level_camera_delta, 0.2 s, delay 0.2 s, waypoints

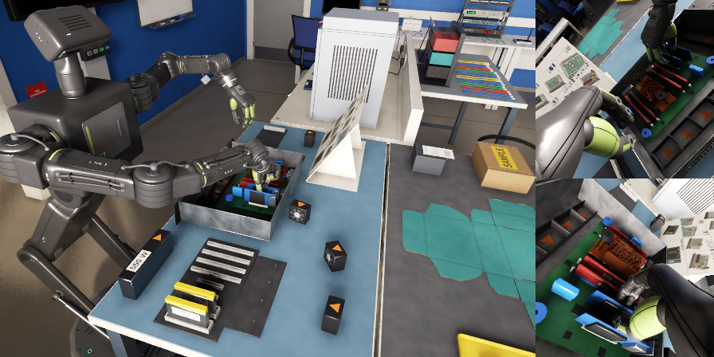R 1 677 960, 2 100 2, 32 -3 95, 19, tips 15 30 124, 24 63 126, 6 64 125, -10 42 60, -22 40 54. L -80 553 1194, 1 100 0, -84 1 54, 13, tips 15 -33 125, 24 -61 125, 7 -61 125, -10 -40 66, -22 -39 60. Base. Camera 745, 2 56 83, 100 -3 0

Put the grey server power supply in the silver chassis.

R500498500500501502499t501500501i500500500m500499500r500498504l500499505 L500500500t500501499i500500500r500500499l500500500 B500500500
